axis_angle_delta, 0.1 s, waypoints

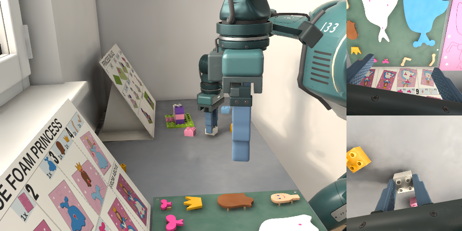R 394 -259 30, 0 0 -100, 30 96 0, 31. L 287 383 269, 0 0 -100, 0 100 0, 110. Base. Camera 281 865 461, 20 -93 -32, -98 -19 -4

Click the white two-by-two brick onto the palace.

right position: 0.9 -0.8 5.4; rotation: 0.00 -0.01 -1.00 10.2; gripper: 0.0
left position: 0.0 0.0 0.0
base: 0.0 0.0 0.0
